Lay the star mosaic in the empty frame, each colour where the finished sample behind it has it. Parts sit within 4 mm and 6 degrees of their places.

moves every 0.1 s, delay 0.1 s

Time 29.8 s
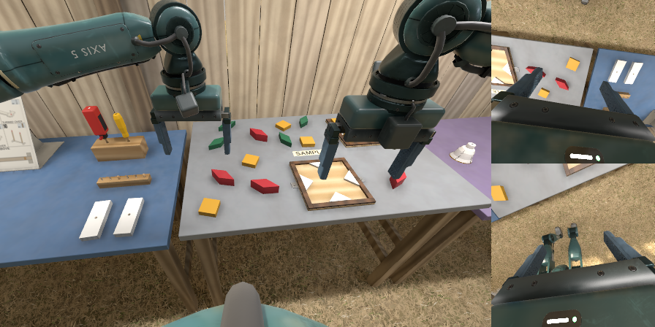C542 R545565314500600500600500502110e613521283 L474571337501600499400501499110e408525301 E499541

hold
B501499501
B502497503
B504493506
B506489509
B507486511
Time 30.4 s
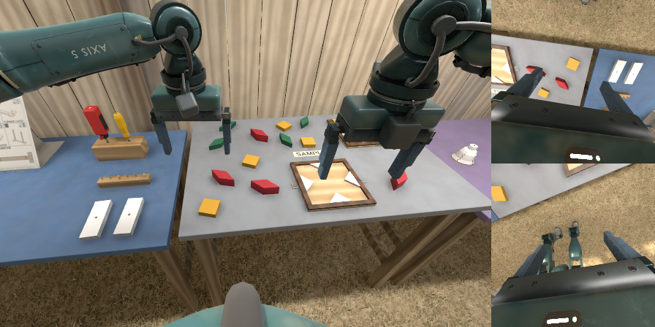C542 R545565314500600501600500502110e613521283 L474571337501600499400501499110e408525301 E499541

B509483514
B511480517
B513477519
B515475521
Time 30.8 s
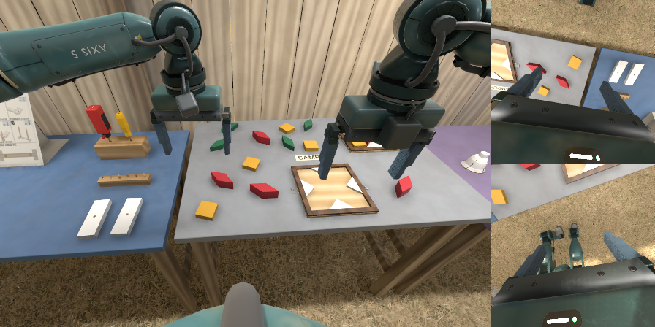C542 R545565314500600501600500502110e613521283 L474571337501600499400501499110e408525301 E499541

B516473523
B517470526
B518468528
B519466529
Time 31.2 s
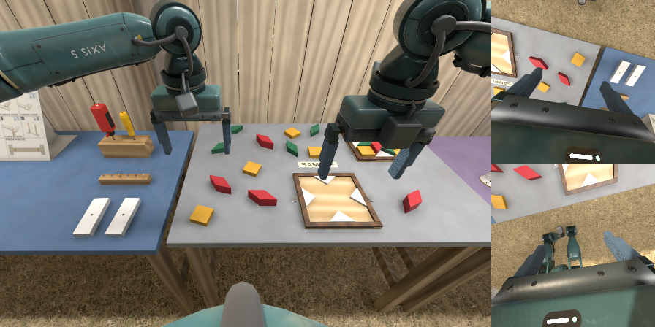C542 R545565314500600501600500502110e613521283 L474571337501600499400501499110e408525301 E499541

B520465529
B521464530
B522463531
B522463532
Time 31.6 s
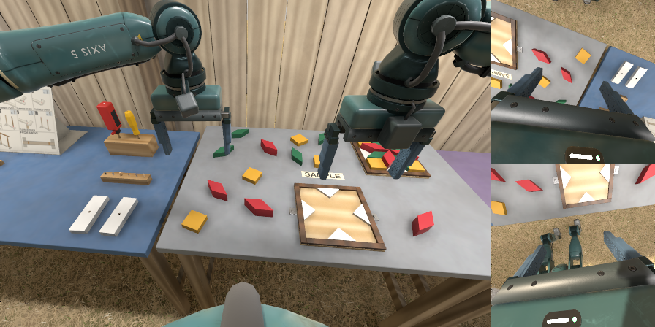C542 R545565314500600500600500502110e613521283 L474571337501600499400501499110e408525301 E499541

B522463532
B521463532
B521463531
B521464531
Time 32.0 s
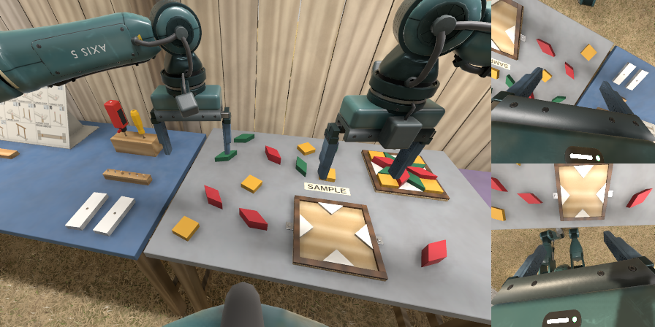C542 R545565314500600500600500502110e613521283 L474571337501600499400501499110e408525301 E499541

B521465530
B519466529
B518468527
B517470525
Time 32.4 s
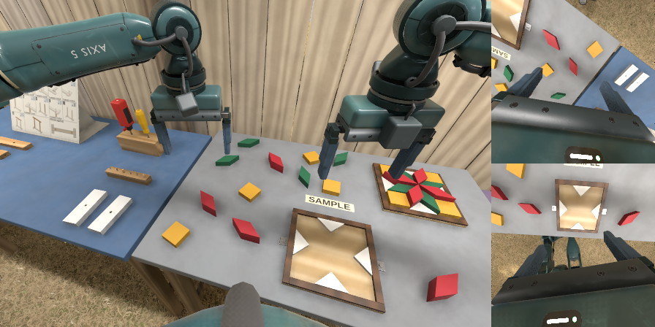C542 R545565314500600500600500502110e613521283 L474571337501600499400501499110e408525301 E499541

B516472524
B515474522
B513477520
B511480517
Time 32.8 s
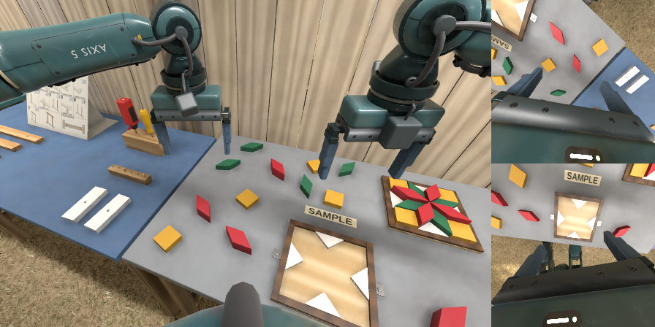C542 R545565314500600500600500502110e613521283 L474571337501600499400501499110e408525301 E499541

B510483515
B508486512
B506489509
B504493506
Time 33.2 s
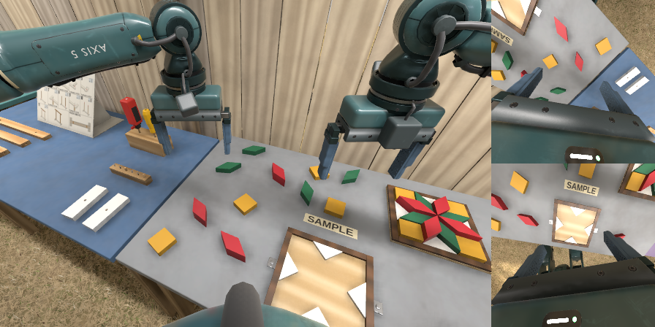C542 R545565314500600500600500502110e613521283 L474571337501600499400501499110e408525301 E499541

B502496503
hold
hold
hold
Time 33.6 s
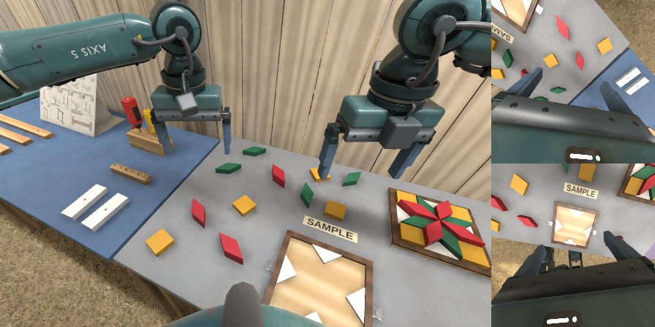C542 R545565314500600500600500502110e613521283 L474571337501600499400501499110e408525301 E499541

hold
hold
E493502
E471508
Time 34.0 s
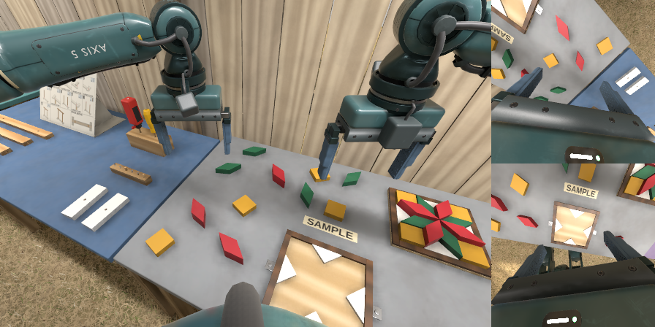C542 R545565314500600500600500502110e613521283 L474571337501600499400501499110e408525301 E499541

E441516
E417522
E413523
E430518
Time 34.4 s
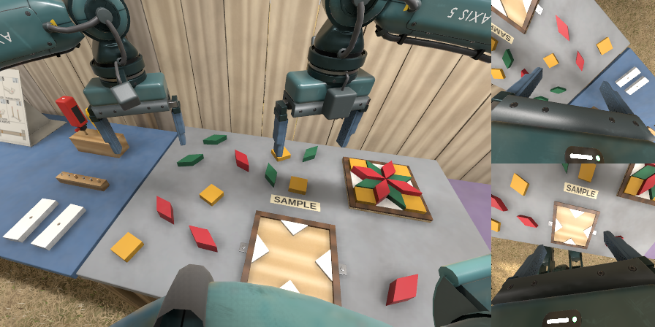C546 R521563324500600501596500527110e595520311 L447569328501600499404501474110e393523276 E485545

hold
hold
hold
hold
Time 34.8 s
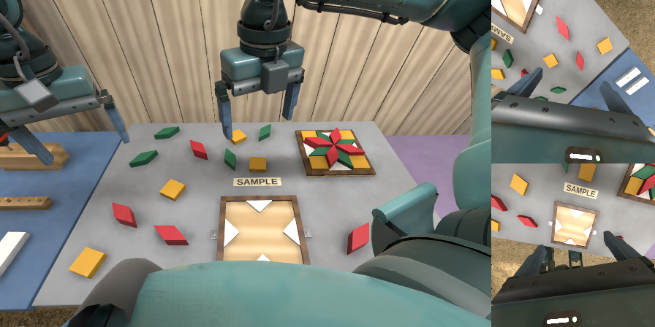C548 R503562327500600500589500545110e578519328 L430568317501600500410501456110e386522256 E474548

hold
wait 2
R498507505500501500460 L497507496500499500460
R495515512500502500460 L493517492500496500460
R491526521500504500460 L487530486500490500460
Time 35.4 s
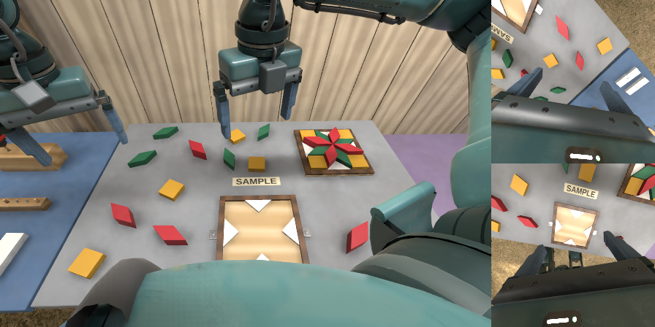C548 R503563328500600501590500544110e577519329 L429570316501600500411500455109e385523255 E474548

R488536529500508500460 L482540481500483500500
R487542533500510500462 L479547478500479500500
R486545536500511500500 L478549476500477500500
R486546537500512500500e480517509 L478550475500476500500
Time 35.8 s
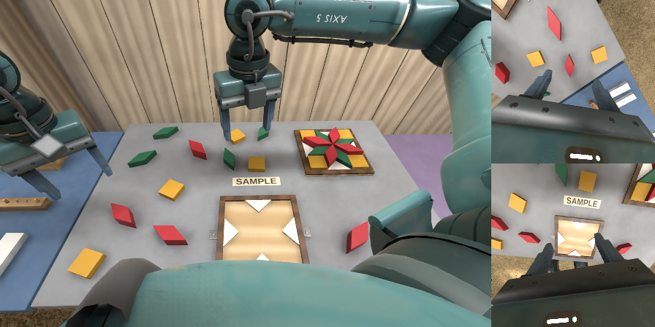C548 R498578339500600500594500535074e573526332 L422586308501600500424500436072e378531247 E474548

R485546537501512500500e478515508 L478551475500476500500
R485547537501512500500 L478551475500477500500
R485546537501512501500 L479549477500478500500e492517476
R485546537501512501500 L482545480500481500500
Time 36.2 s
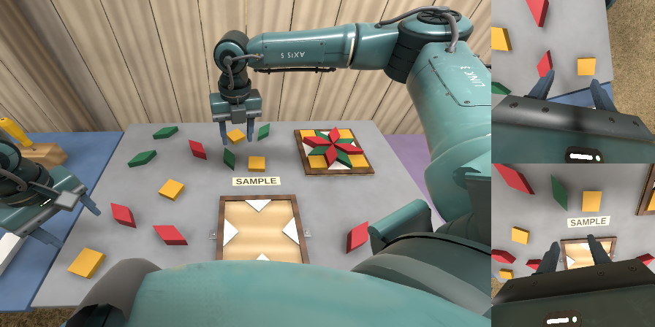C548 R491599356501600500599499517054e563533336 L412609297501600500452500412069e372541234 E474548

R486546536500512500500 L486538484500486501500
R488542531500510500500 L492528491500492501500
R490535524501507501500 L497518497
R494526514 L500509499
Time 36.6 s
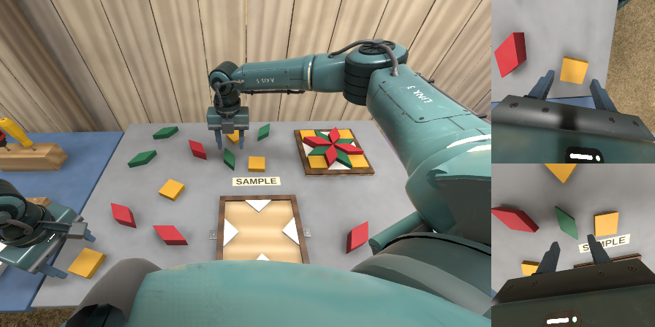C548 R485619370501600499600499500054e550544337 L406626289500600500472500404069e370547228 E474548

R498517506 L500504500
R499509502501500500500
R499504500
R500501500
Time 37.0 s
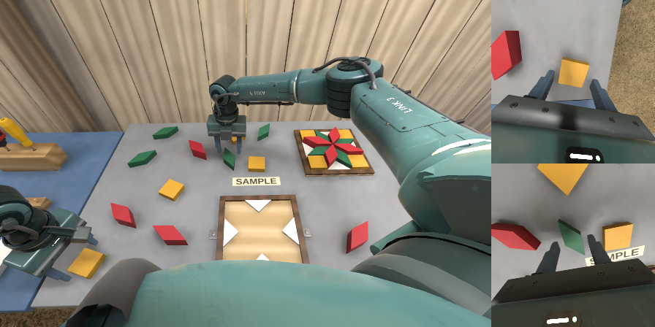C548 R483627374500600500600500497054e545549337 L406629289500600500472500404069e370548228 E474548

hold
hold
hold
R500506498
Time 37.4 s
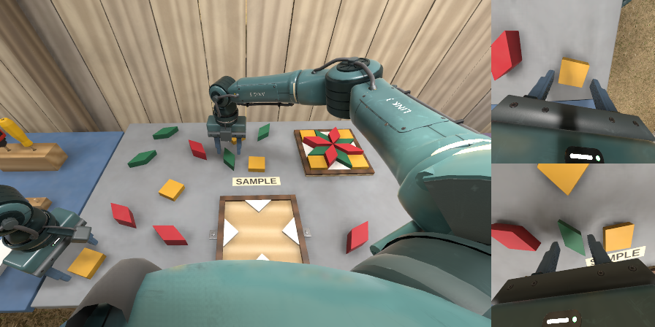C548 R483628374500600500600500497054e545549337 L406629289500600500472500404069e370548228 E474548

R500513496
R499515497
R499512499500500500460
R500507500500500500460
